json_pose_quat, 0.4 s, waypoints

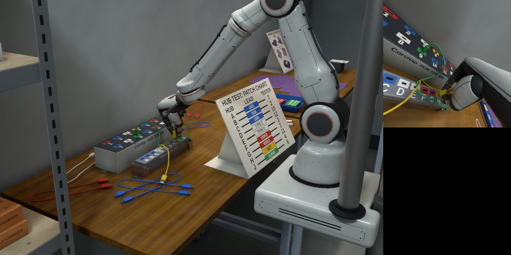R 650 -101 964, 7 -34 -94, 94 -30 18, 1, tips 15 47 176, 24 75 178, 9 64 89, -14 61 79, -31 59 73. Base. Camera -219 1150 1560, 50 -79 -36, -84 -54 1
{"arm": {"position": [0.650, -0.101, 0.964], "rotation": [0.163, 0.804, 0.568, -0.073], "gripper": 0.001, "thumb": [0.015, 0.047, 0.176], "index": [0.024, 0.075, 0.178], "middle": [0.009, 0.064, 0.089], "ring": [-0.014, 0.061, 0.079], "little": [-0.031, 0.059, 0.073]}, "base": [0.000, 0.000, 0.000]}

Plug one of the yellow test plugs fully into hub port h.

{"arm": {"position": [0.650, -0.103, 0.962], "rotation": [0.073, 0.817, 0.572, -0.003], "gripper": 0.000, "thumb": [0.021, 0.065, 0.171], "index": [0.026, 0.058, 0.171], "little": [-0.030, 0.058, 0.073]}}
